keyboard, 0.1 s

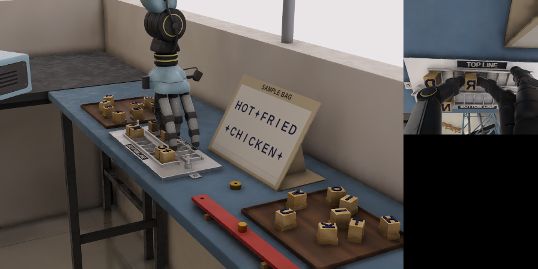R -86 495 1460, 1 100 -3, 46 -3 -89, 22, tips 0 -24 176, 30 95 176, 0 22 178, -30 95 177. Camera 535, 0 33 95, 100 0 0

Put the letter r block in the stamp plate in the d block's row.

> r1 z6 thumb 0 -2 0 middle 0 1 0
